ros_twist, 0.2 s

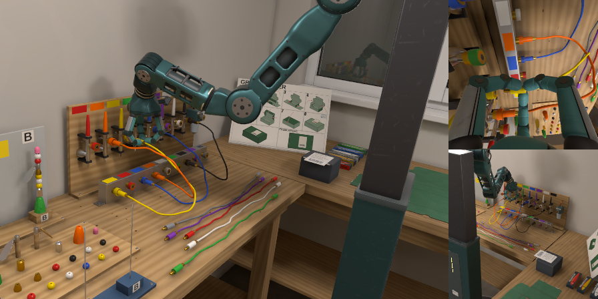R 546 87 1005, -3 0 -100, -77 64 2, 9, tips 0 -11 135, 8 5 136, -15 9 137. Base. Camera -167 1000 1403, 42 -85 -32, -88 -47 10

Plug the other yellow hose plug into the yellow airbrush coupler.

twist: {linear: {x: 0.010, y: 0.000, z: -0.001}, angular: {x: 0.00, y: -0.03, z: 0.03}}
gripper: {position: 0.000}
thumb: {thumb_x: 0.000, thumb_y: 0.000, thumb_z: 0.000}
index: {index_x: 0.000, index_y: 0.000, index_z: 0.000}
middle: {middle_x: 0.000, middle_y: 0.000, middle_z: 0.000}
cmd_vel: {linear: {x: 0.000, y: 0.000}, angular: {z: 0.00}}
